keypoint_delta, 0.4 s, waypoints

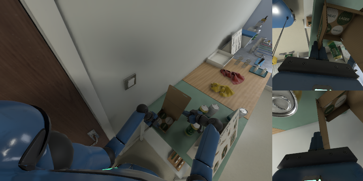R 356 724 397, -36 63 69, -88 1 -47, 0. L 156 780 320, 53 84 -9, 68 -35 64, 6. Base. Camera 918, 0 76 65, 100 0 0

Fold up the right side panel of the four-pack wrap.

R475495490504500502496500498 L500500500496502496504498504 B500500500
